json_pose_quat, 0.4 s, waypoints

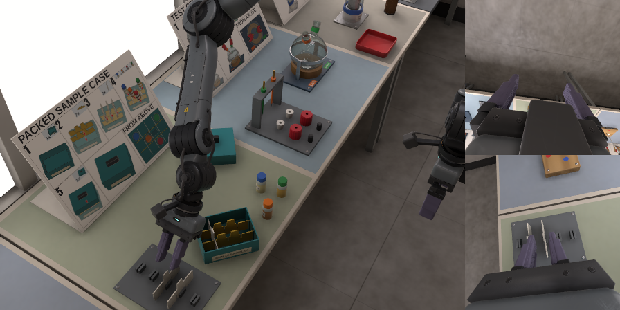R 539 -579 97, 52 -30 -80, -49 -87 0, 28. L 463 -9 261, 0 -1 -100, 86 -51 1, 94. Base. Camera 1167 -409 1112, -69 -3 -73, -4 100 0
{"right": {"position": [0.539, -0.579, 0.097], "rotation": [0.082, 0.918, -0.242, 0.303], "gripper": 0.028}, "left": {"position": [0.463, -0.009, 0.261], "rotation": [0.006, 0.868, 0.497, -0.002], "gripper": 0.094}, "base": [0.000, 0.000, 0.000]}

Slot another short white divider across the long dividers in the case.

{"right": {"position": [0.546, -0.583, 0.080]}}
